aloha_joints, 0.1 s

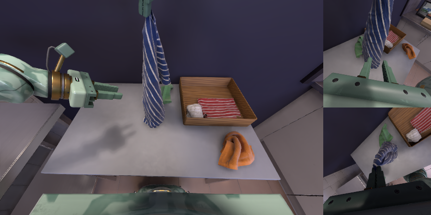R joints 135 5 -88 68 -104 112 58, 500 40 1280, 27 19 -94, -41 -87 -29, 2. L joints 117 77 -106 141 96 -40 23, 414 152 1085, 44 -68 -58, -83 -55 2, 30. Torso joints 309. Base. Head 0 52. Camera 153 0 1337, 62 0 -79, 0 -100 0
[2.050, 1.339, -1.851, 2.460, 1.673, -0.700, 0.402, 0.27, 2.351, 0.093, -1.527, 1.194, -1.823, 1.948, 1.004, 0.01, 0.309, 0.000, 0.000, 0.000, 0.000, 0.908]

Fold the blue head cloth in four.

[2.042, 1.330, -1.853, 2.464, 1.645, -0.694, 0.424, 0.27, 2.349, 0.086, -1.526, 1.187, -1.835, 1.959, 1.153, 0.00, 0.309, 0.000, 0.000, 0.000, 0.002, 0.907]
